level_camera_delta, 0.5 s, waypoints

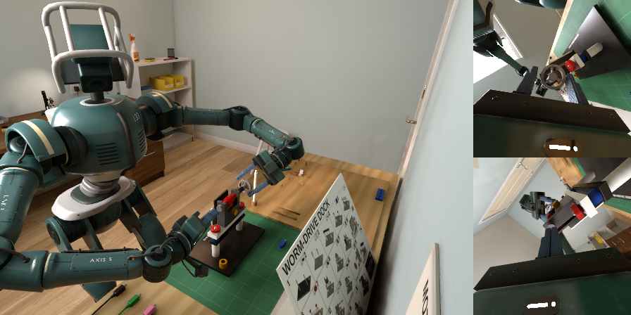R -53 473 641, 51 0 86, -43 87 25, 0. L 40 471 797, -78 46 -42, 61 71 -35, 55. Base. Camera 637, 1 42 91, 100 -3 0

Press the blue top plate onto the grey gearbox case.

R496500493500500500505 L524490521500500500503 B500500500
